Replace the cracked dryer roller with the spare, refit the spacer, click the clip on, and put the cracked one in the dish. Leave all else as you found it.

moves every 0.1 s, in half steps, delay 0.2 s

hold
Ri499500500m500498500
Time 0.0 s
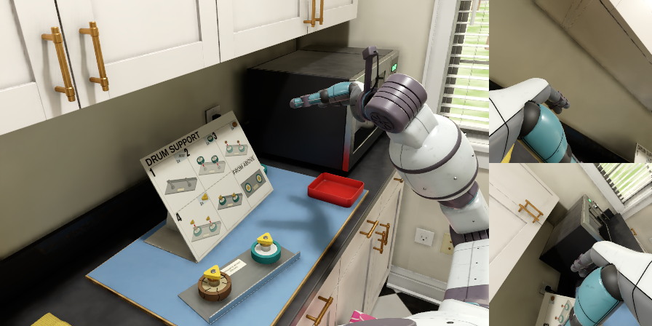C526 R537568474419524553558517580119t521486652i530630654m506630655e631644432 L405609341526522594592524469119t521513652i530370654m506370654e412678193

Ri497500500m500476498
Ri494500500m501446482
Ri493500499m502435454
Rm502454449
Rm502481465
hold
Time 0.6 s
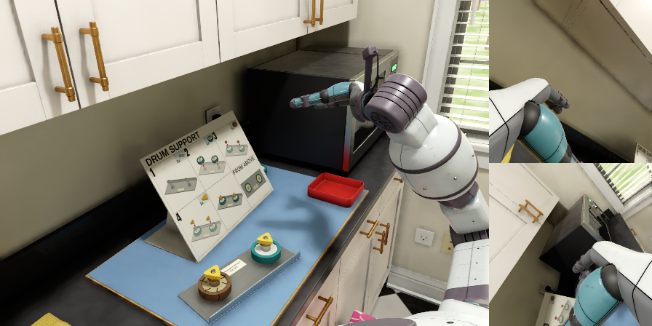C526 R537568474419524553558517580094t521486652i524628654m507573633e631644432 L405609341526522594592524469119t521513652i530370654m506370654e412678193

Rm500498492
Ri499499500m500500494
Rt500503501i499496501m500500496
Rt500507501i500494500
R498500499t500510501i500493499
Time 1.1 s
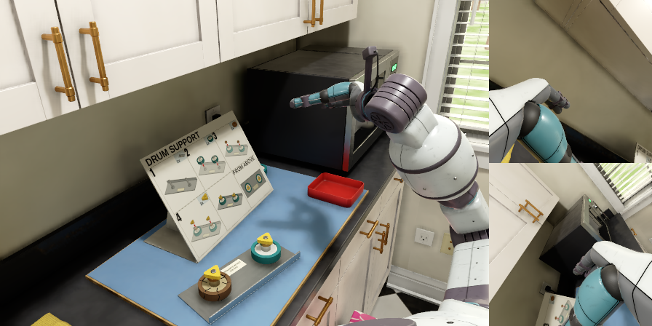C526 R537568474419524553558517580082t521486652i522624654m508554594e631644432 L405609341526522594592524469119t521513652i530370654m506370654e412678193

Rt500510500i500492499
Rt500510500i500492499
Rt500510500i500491500
Rt500511500i500490495
Rt500510499i501490490
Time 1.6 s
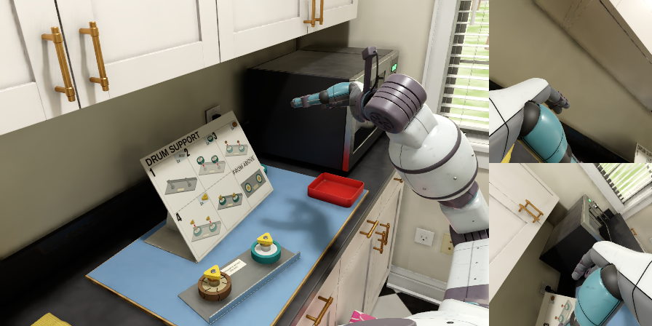C526 R537568474419524553558517580062t522500653i521611654m508554593e631644432 L405609341526522594592524469119t521513652i530370654m506370654e412678193

Rt500510493i502491485
Rt502511485i501496492
Rt502510482i501496492
Rt501504490i501497495
Rt500501498i500499500
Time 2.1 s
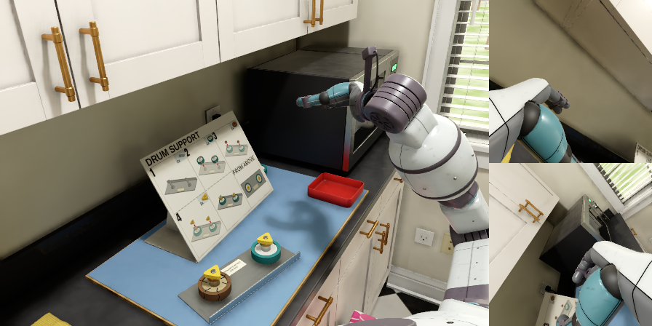C526 R537568474419524553558517580036t523518646i523595640m508554593e631644432 L405609341526522594592524469119t521513652i530370654m506370654e412678193

Rt500505499i500496500m500500498
Rt500501498i500499498m501500500
Rt500501500i500499499m500499500
Rt501505499i501495498m500500497
Rt500499498i500501499m499500500
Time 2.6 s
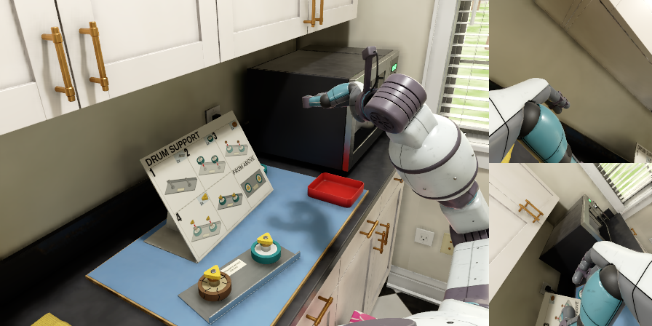C526 R537568474419524553558517580027t524525635i525591636m509554592e631644432 L405609341526522594592524469119t521513652i530370654m506370654e412678193

hold
R500502500t500497499m500500502
L500502500
hold
Re502500497 Le508496495
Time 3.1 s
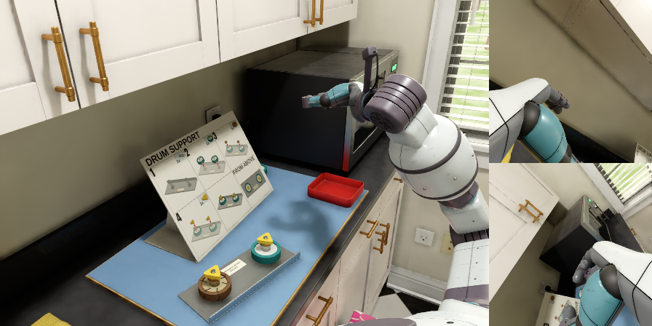C526 R537568474419524553558517580028t524524633i525592635m508554592e631644432 L405609341526522594592524469119t521513652i530370654m506370654e412678193

Re503500495 Le511492493
Re504498493 Le512488491
Re504500493 L500504500e512490491
R500502500e504500493 Le515488490
Re503500490 Le518486490
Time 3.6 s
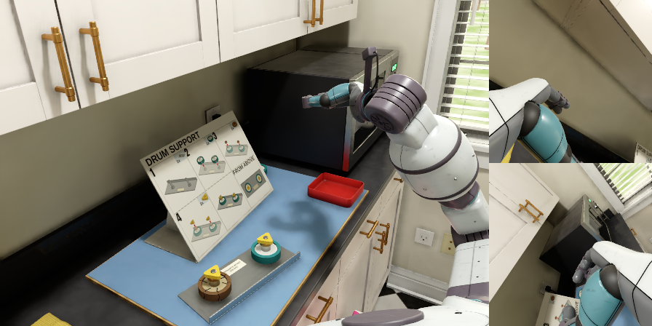C526 R537568474419524553558517580028t524525633i525592635m508554592e632644432 L405609341526522594592524469119t521513652i530370654m506370654e414677192

Re503498490 Le519484488
Re505498489 L500502500e520482486
Re506498487 Le522480487
Re506498487 Le523480486
Re504500486 Le524480487
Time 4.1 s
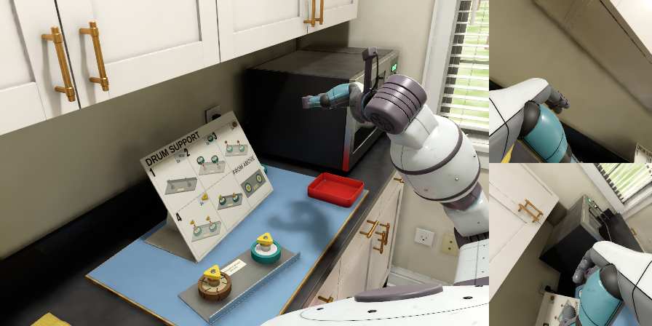C526 R537568474419524553558517580028t524525633i525592635m508554592e633643429 L405609341526522594592524469119t521513652i530370654m506370654e418673189

Re505498484 Le524478487
R500502500e504498482 Le524476487
Re504498482 Le524476487
Re504500482 L500502500e524476487
Re503498480 Le523476488
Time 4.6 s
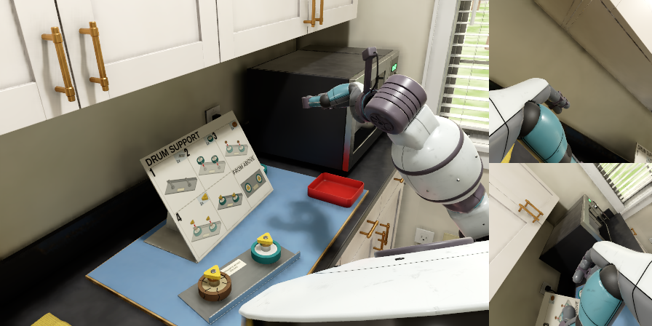C526 R537569474419524553558517580028t524525633i525592635m508554592e634643426 L405609341526522594592524469119t521513652i530370654m506370654e424668186

R498500499e503498480 Le523474488
Re504498479 L500502500e523474488
Re504498479 Le523472488
Re503498476 Le522472490
Re503498476 Le524472491
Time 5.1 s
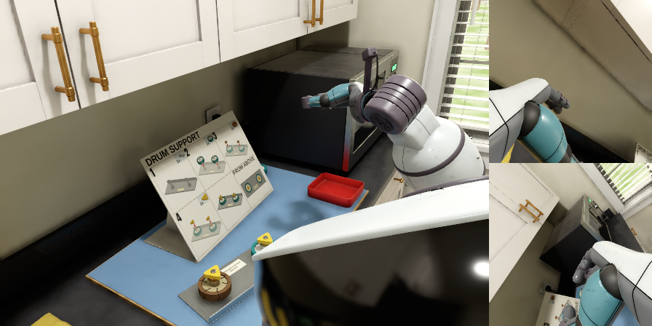C526 R536569474419524553558517580028t524525633i525592635m508554592e635642421 L405609341526522594592524469119t521513652i530370654m506370654e430662183

Re504496474 Le524470491
Re503496472 Le524470491
R501500498e504494470 Le524468491
Re505494468 Le524466491
Re505492468 L500500500e524464491
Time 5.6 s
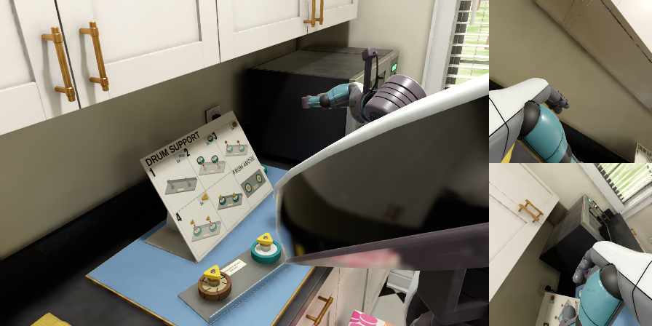C526 R536569474419524553558517580028t524525633i525592635m508554592e635642415 L405609341526522594592524469119t521513652i530370654m506370654e436654180

R500500500e504492467 Le523464493
Re505490468 L500500500e522464495
Re505492473 Le519470495
R500500500e504494479 Le514476497
Re501494482 L500500500e511480497
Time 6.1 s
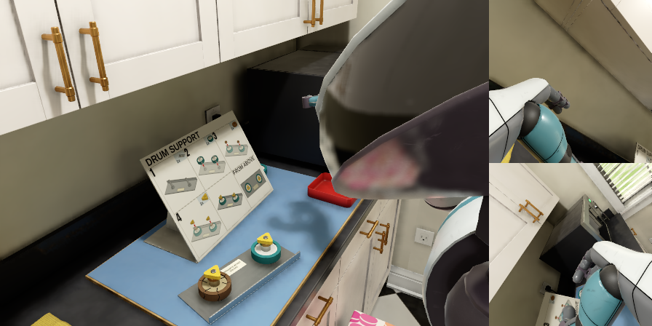C526 R537569474419524553558517580028t524525633i525592635m508554592e636640407 L405609341526521594592524469119t521513652i530370654m506370654e442646178

R500496500 Le508482498
L500496500
R501498498e500496493 L500498500e503490499
Re501498494
hold
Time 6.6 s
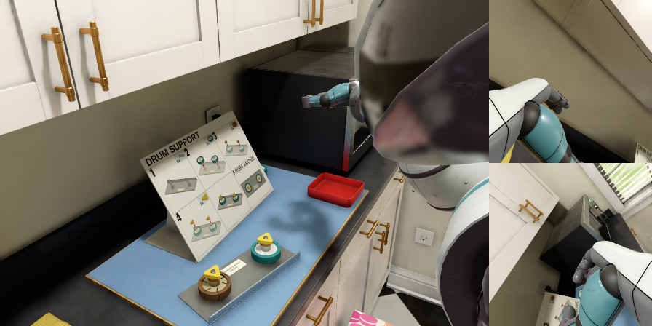C526 R537569474419524554558517580028t524525633i525592635m508554592e637638402 L405609341526522594592524469119t521513652i530370654m506370654e445641177

hold
R500498500
hold
hold
hold
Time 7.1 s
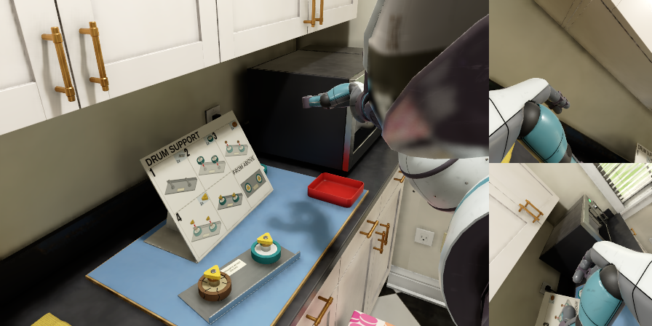C526 R537568474419524554558517580028t524525633i525592635m508554592e637638402 L405609341526522594592524469119t521513652i530370654m506370654e445640177

R498498499
R494500499500498500500
R484502495501496498500
R474502493500492496500e489498510
R464504490500490496500e484498514
R454506486500488493500e480496518
R448508482501486491500e479494520
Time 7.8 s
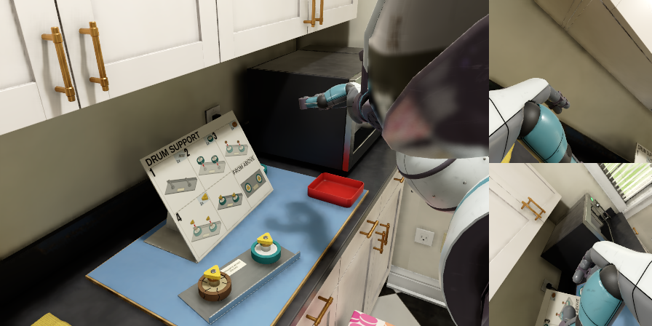C526 R534569473418525551556516581028t524525633i525592635m508554592e636638403 L405609341526522594592524469119t521513652i530370654m506370654e445640177

R441506478501484491500e477490523
R431510475502482489500e476490525
R425510469503478488500e472488527
R421512464504476486500e469484528
R419514460502476485500e467484531
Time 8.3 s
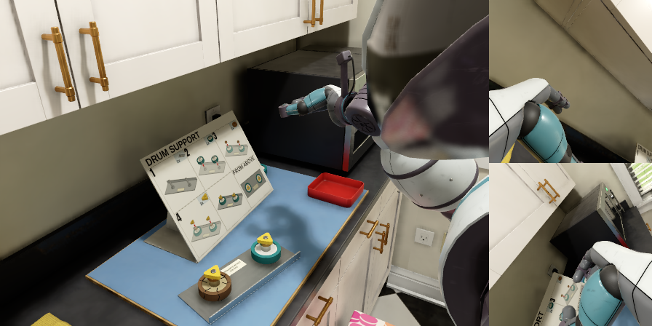C526 R520571468415531541547511588028t524525633i525592635m508554592e631636408 L405609341526522594592524469119t521513652i530370654m506370654e445640177

R415514455503474483500e464480532
R415518451504472482500e466478533
R416520446507472481500e466474533
R418524443508472479500e465472535
R420524440509470477500e465468535
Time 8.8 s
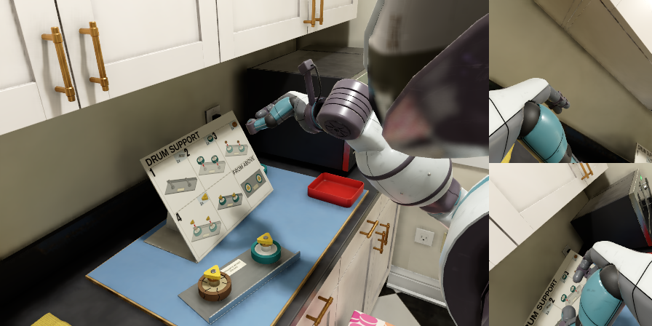C526 R499576457413543525529503596028t524525633i524592635m508554592e623631416 L405609341526522594592524469119t521513652i530370654m506370654e445640177

R424528440508468475500
R430532439508470475500
R438536441509470473500e472460530
R445542441509470473500e476458528
R453542443509472473500e481452528
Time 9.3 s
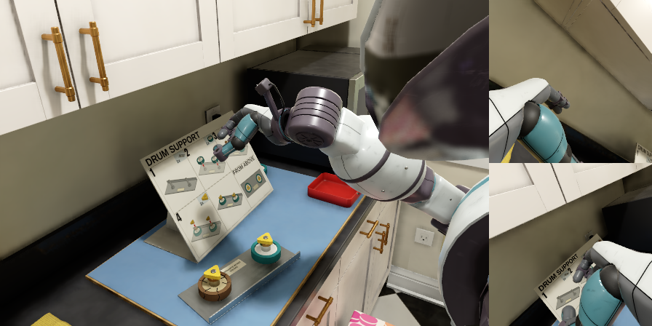C526 R480583442420559508505492600028t524525633i524592635m508554592e614622425 L405609341526522594592524469119t521513652i530370654m506370654e445640177

R461548446510474471500e481456528
R468548452512474472500e484452526
R477554458510474471500e491450523
R483554462510476471500e494450522
R492554467510478471500e496450518
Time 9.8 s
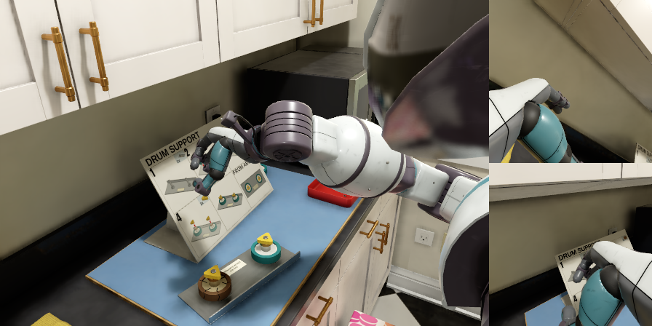C526 R469595429436577499480485597028t524525633i525592635m508554592e608612432 L405609341526522594592524469119t521513652i530370654m506370654e445640177

R498556473508478472500e497452517
R505554480508480472500e501452514
R511554486508482472500e502456513
R516550489508484475500e504456509
R519552493506486475500e505458508
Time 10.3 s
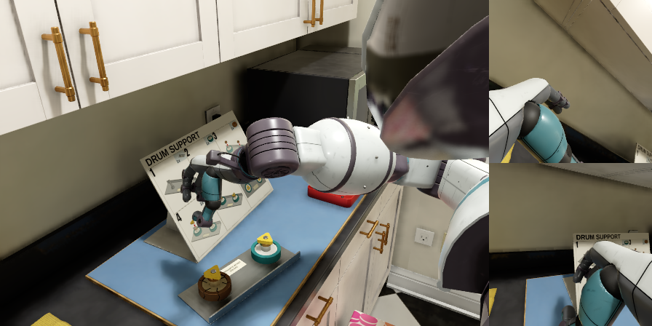C526 R468610421458590496459485590028t524525633i524592635m508554592e606600437 L405609341526522594592524469119t521513652i530370654m506370654e445640177

R522548495506488475500e505462508
R524544498505490477500e503464507
R526542499505490480500e509470505
R527540502504490482500e508470502
R526534504503492483500e511474502
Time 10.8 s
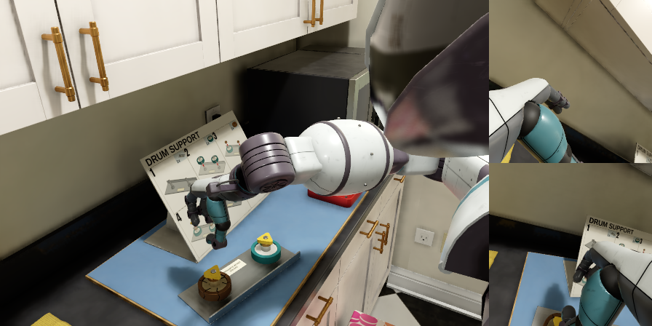C526 R473623419478598498446490584028t524525633i524592635m508554592e607590439 L405609341526522594592524469119t521513652i530370654m506370654e445640177

R526532504501494482500e508480502
R526528504502494485500e509482501
R521524504501494487500e509484501
R518520504501496491500e507486500
R514516504501498491500e503488502
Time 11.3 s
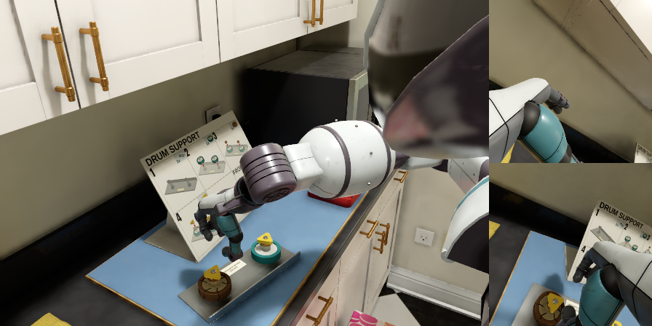C526 R480632420493600500439496580028t524525633i524592635m508554592e609585439 L405609341526522594592524469119t521513652i530370654m506370654e445640177

R512512503500498493500
R508506502
hold
R502502501501500498500
hold
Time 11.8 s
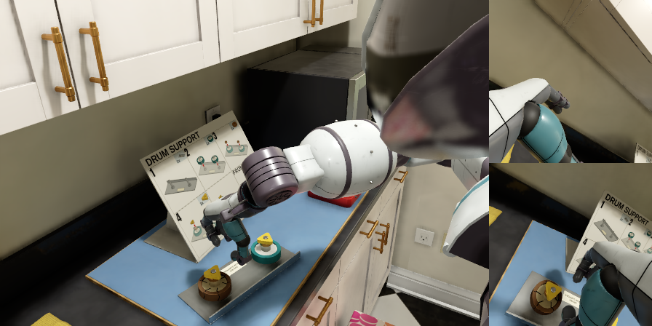C526 R484636421500600500437500578028t524525633i524592635m508554592e611582439 L405609341526522594592524469119t521513652i530370654m506370654e445640177

hold
R484506500
R468516499
R457532497500502500500
R460544497
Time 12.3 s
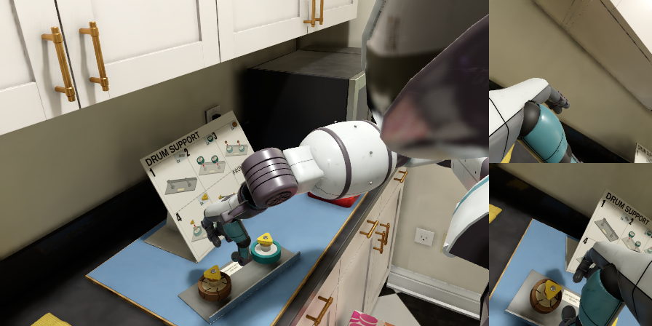C526 R484636421500600500437500578028t524524633i524592635m508554592e610583439 L405609341526522594592524469119t521513652i530370654m506370654e445640177

R473554498
R489558498
R500544500
R503526499e503502499
hold
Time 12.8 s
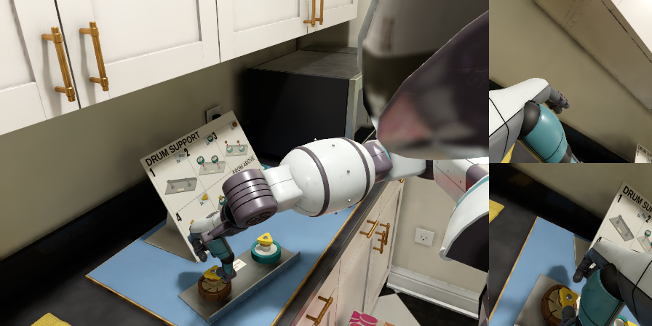C526 R476647420501600500438501579028t524525633i524592635m508554592e601590440 L405609341526522594592524469119t521513652i530370654m506370654e445640177

hold
hold
R500500500
hold
R500502500t500503500i500497500
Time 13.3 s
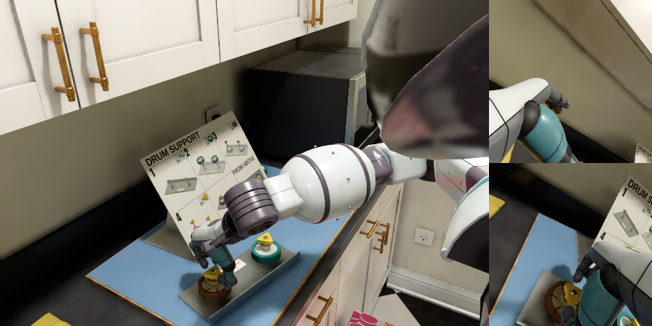C526 R476651420500600500438500579028t524524633i524592635m508554592e601590440 L405609341526522594592524469119t521513652i530370654m506370654e445640177

Rt500505500i501495500
R500502500
Rt500504500i501495500
Ri500495500
Rt500502500i500495500
Rt500502500i500495500
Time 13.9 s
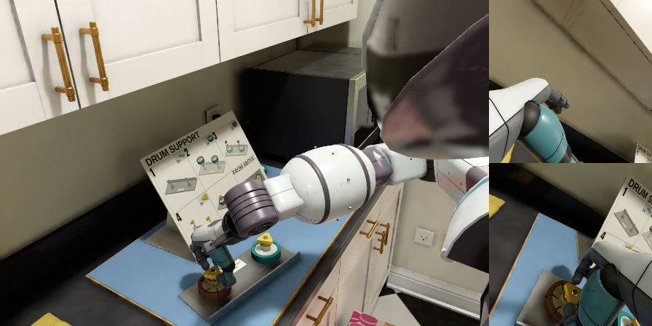C526 R476651420500600500438500579019t524530633i526585635m508554592e601590440 L405609341526522594592524469119t521513652i530370654m506370654e445640177

Rt500503500i500501500
Rt500501499i500498499
Rt501507497i502492496m500500497
Rt501513495i502485494m500499496
Rt501514495i503484493m500500496
R500498500500494500500t501516494i503483493m500500496
R500496500499488502500t501512496i502486495m500500496
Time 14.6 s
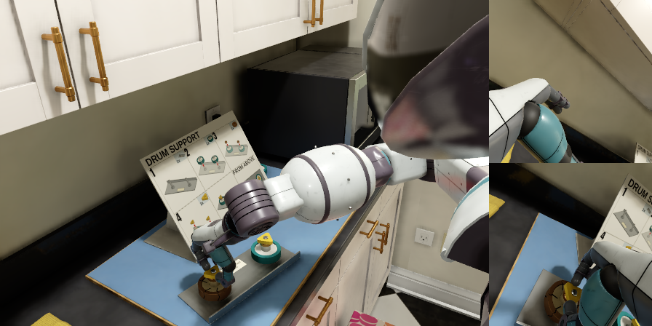C526 R476651420500600500438500579015t525533633i526582635m508554590e601590440 L405609341526522594592524469119t521513652i530370654m506370654e445640177

R500494500499480502500t500509497i502489496m500500496
R500496500500476500500t500511496i502488495m500500496
R500498500500476500500t500513495i502487494m500500496
R500500500500476500500t500511496i502488495m500500496
R500498500499476502500t500507497i502492496
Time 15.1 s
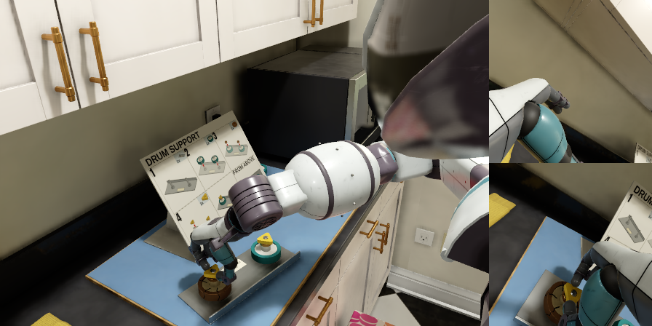C526 R476650420500600500429500571015t525533634i526582636m508554583e604588440 L405609341526522594592524469119t521513652i530370654m506370654e445640177

R500498500499478502500m500501498
R500496500499482502500m500502499
R500496500500486500500i501492497
R500498500500492500500
R500500500500496500500
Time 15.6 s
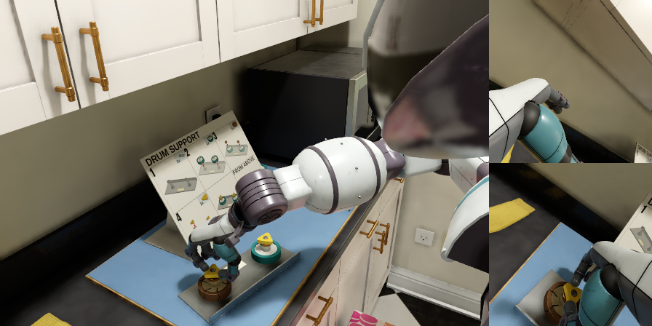C526 R476650421500600500417500556015t524533634i526582636m508555579e609586439 L405609341526522594592524469119t521513652i530370654m506370654e445640177

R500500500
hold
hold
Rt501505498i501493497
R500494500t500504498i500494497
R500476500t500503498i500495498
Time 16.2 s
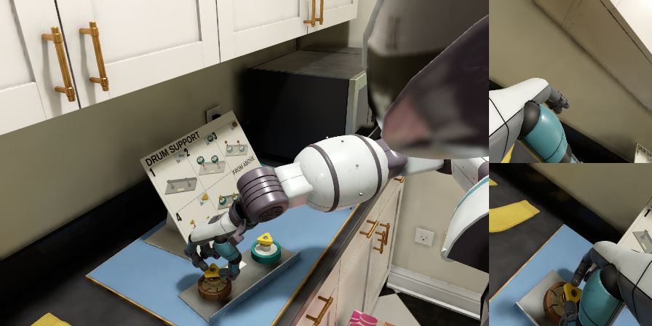C526 R476649421500600500415500552016t524533634i526582636m508556579e610585439 L405609341526522594592524469119t521513652i530370654m506370654e445640177

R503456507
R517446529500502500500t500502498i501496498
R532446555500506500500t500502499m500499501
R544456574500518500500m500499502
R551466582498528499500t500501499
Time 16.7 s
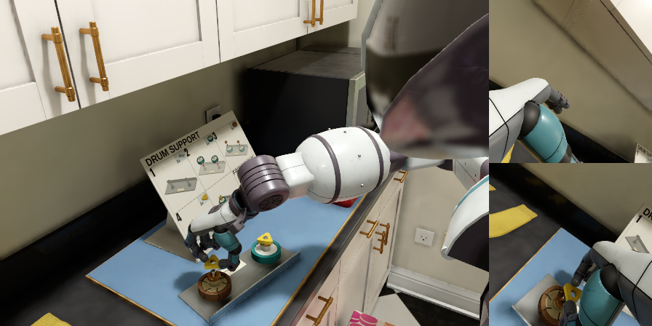C526 R477642422500600500415499553016t525533633i526582636m508556579e612583439 L405609341526522594592524469119t521513652i530370654m506370654e445640177

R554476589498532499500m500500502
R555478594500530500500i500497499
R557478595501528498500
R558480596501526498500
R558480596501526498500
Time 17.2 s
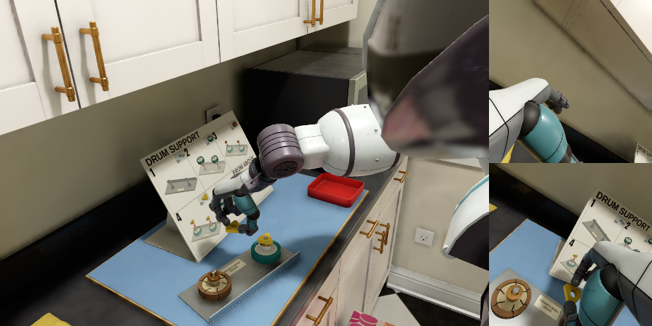C526 R490633443499600499428500569015t525533633i526582635m508555582e625575435 L405609341526522594592524469119t521513652i530370654m506370654e445640177

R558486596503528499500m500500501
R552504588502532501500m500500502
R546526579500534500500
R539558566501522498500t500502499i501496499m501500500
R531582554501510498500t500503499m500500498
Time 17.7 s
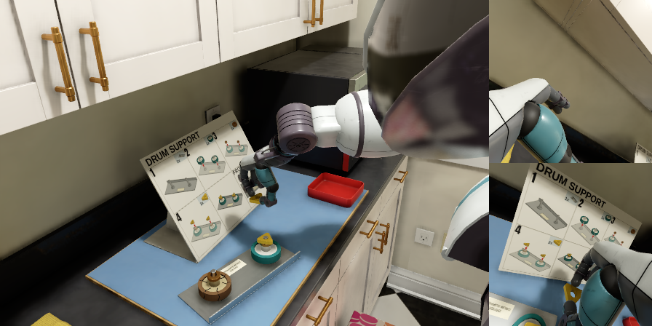C526 R505630466499600500447500585015t525533633i526582635m508555583e634570431 L405609341526522594592524469119t521513652i530370654m506370654e445640177

R522604537i501495498m500500497
R514610523t500504498m500500497
R507606511i501494498
R502594504m500501498
R500568500
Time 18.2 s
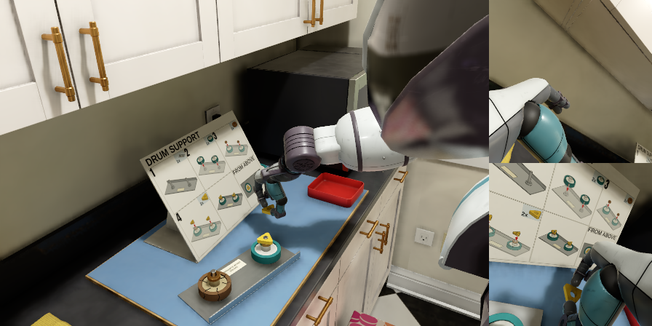C526 R512650479500600499456501590015t525533634i526581635m509555581e634572431 L405609341526522594592524469119t521513652i530370654m506370654e445640177

R501544498
R501520498i500495498e496498502
Rt500502499i500496499
Rt500501499i500497499m500499502
hold
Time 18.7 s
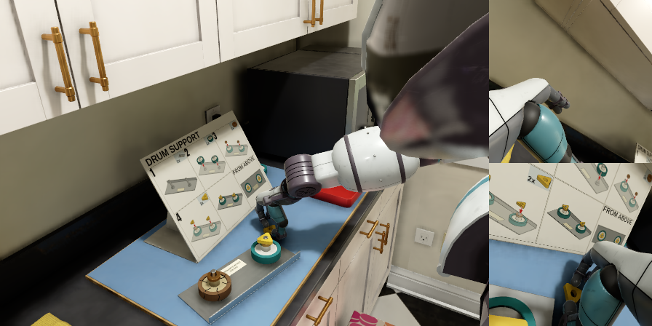C526 R513665480500600500456500590016t525533633i526582635m509556579e632575432 L405608341526522594592524469119t521513652i530370654m506370654e445640177

Rt500502499i501496498
R500504500t500501500i500498500
R500506500t500500501i500500501m500501499
Rt500499500i500501500
hold
Rt500498500i500502500
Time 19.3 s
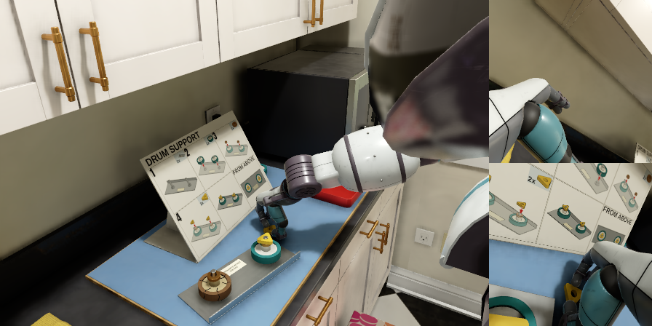C526 R513665480500600500456500590016t524533634i526582635m509556580e632575432 L405609341526522594592524469119t521513652i530370654m506370654e445640177

Rt500498500
Rt500494501i499506500m500499500
Rt500492500i499507500m500499506
R500498500t500499500i500501500m500498509
R500480500t500499500i500502500m500499509
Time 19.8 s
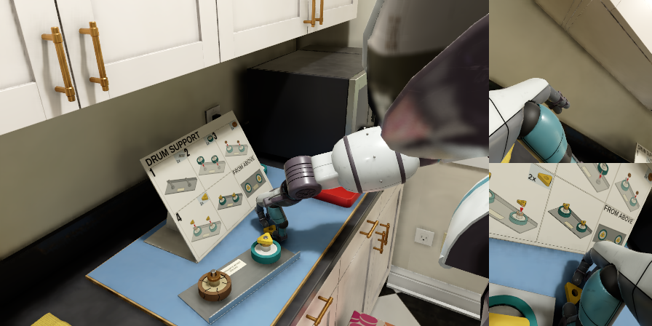C526 R513666480500600500456500590023t524528634i525587635m509556580e632575432 L405609341526522594592524469119t521513652i530370654m506370654e445640177

R500456500t499497502i499504501m500500507
R500424500t498493508i498508506
R498402496t496491513i497509512
R491400480t498492515i497510516m500500501
R481418458499502502500t500492511i499509512
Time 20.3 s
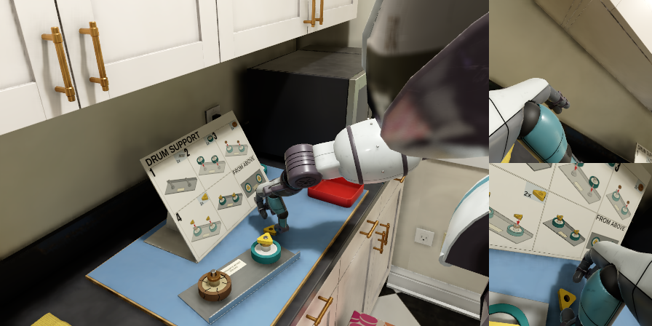C526 R513655480500600500456500590034t523521639i524595640m509554592e633573431 L405609341526522594592524469119t521513652i530370654m506370654e445640177

R474446442499512509500t502489506i500505505
R475470438498524515500t502489502i500510501
R473486430499532518500t502489500i500512500
R468494417497534520500t501491500i500511500
R464500405497534520500t498494500i500505500
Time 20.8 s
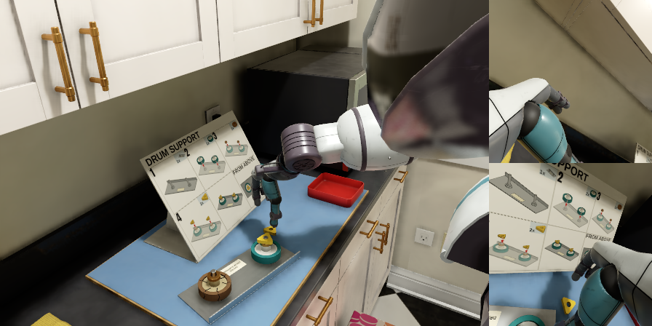C526 R507640468492600500466498594058t523505653i521611654m509554592e635570430 L405609341526522594592524469119t521513652i530370654m506370654e445640177

R460504401497532520500
R457504397497532520500e443530524
R457504397497532520500
R457502397497534520500
R457506397496534518500
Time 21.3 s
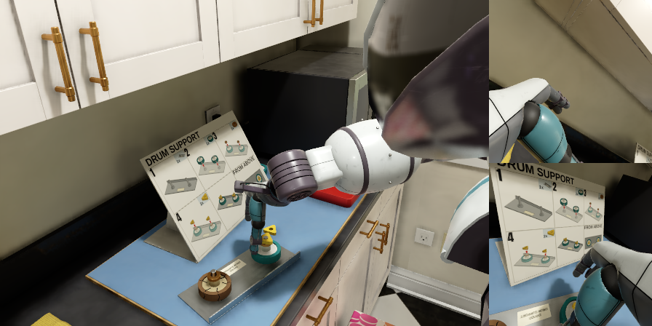C526 R497640444475597503495496600069t522497653i521619654m509554593e627576434 L405609341526522594592524469119t521513652i530370654m506370654e445640177

R458506400497532517500
R461506406497528517500
R469504427499522513500
R480504453499514509500
R490502478499508502500e465512504
